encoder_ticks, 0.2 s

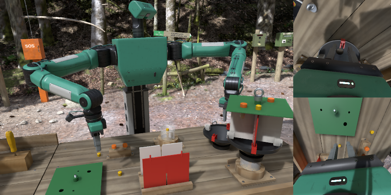R joints 79 59 -94 101 -98 78 -54, 574 -350 933, 0 0 -100, -99 -11 0, 29. L joints 93 63 -117 109 83 -67 -16, 518 365 903, 0 0 -100, 89 46 0, 38. Torso joints 700. Base. Camera 1353 -361 1368, -91 28 -29, 30 95 -4
2952,2718,984,3193,936,2939,1438,29,3107,2764,718,3284,2995,1289,1865,38,700,0,0,2048

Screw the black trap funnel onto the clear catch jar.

2952,2717,984,3193,935,2940,1438,29,3107,2764,718,3285,2995,1288,1865,38,700,0,0,2048
